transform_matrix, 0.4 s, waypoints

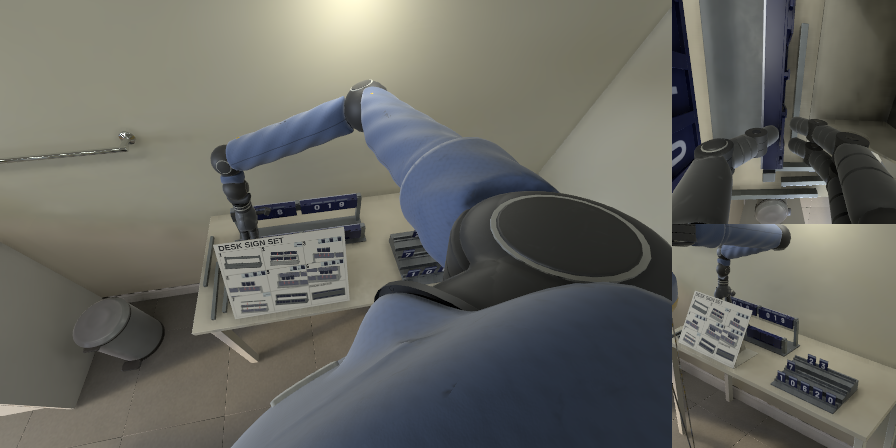R 754 -193 111, -7 5 -100, -86 51 8, 13, tips 0 -18 175, 15 17 178, -15 17 178. Base. Head -41 52. Camera 115 -56 953, 46 -40 -79, -65 -76 0
matrix: -0.513 -0.856 -0.066 0.754 -0.858 0.511 0.046 -0.193 -0.005 0.080 -0.997 0.111; gripper: 0.013; thumb: 0.000 -0.018 0.175; index: 0.015 0.017 0.178; middle: -0.015 0.017 0.178
base: 0.000 0.000 0.000
head: -0.713 0.905

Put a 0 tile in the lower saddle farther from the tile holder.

matrix: -0.514 -0.856 -0.066 0.752 -0.858 0.511 0.046 -0.197 -0.006 0.080 -0.997 0.129; gripper: 0.021; thumb: 0.000 -0.023 0.177; index: 0.015 0.019 0.178; middle: -0.015 0.019 0.178
head: -0.710 0.905
